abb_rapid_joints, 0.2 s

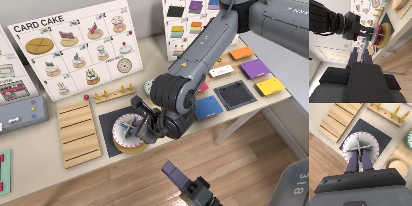R joints 74 29 -105 123 -66 -55 -21, 402 -63 88, 52 15 -84, 29 -96 0, 16. L joints -41 3 -58 108 46 30 -106, 243 -28 121, 100 -6 -1, -1 1 -100, 20. Torso joints 538. Base. Camera 231 82 646, 30 -41 -86, -75 -65 5
T_ROB_R: MoveAbsJ [74.4,29.4,-105.1,123.4,-66.0,-55.3,-21.5], vmax, fine, tool0;
T_ROB_R: g_MoveTo 16.5;
T_ROB_L: MoveAbsJ [-41.5,3.1,-58.1,108.1,46.4,29.8,-106.5], vmax, fine, tool0;
T_ROB_L: g_MoveTo 20.5;
Set_torso [538.0];
Set_base [0.0,0.0,0.0];

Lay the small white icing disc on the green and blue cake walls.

T_ROB_R: MoveAbsJ [75.5,29.1,-104.0,124.6,-69.3,-54.3,-18.4], vmax, fine, tool0;
T_ROB_L: g_MoveTo 19.9;
Set_base [-0.1,0.0,0.0];
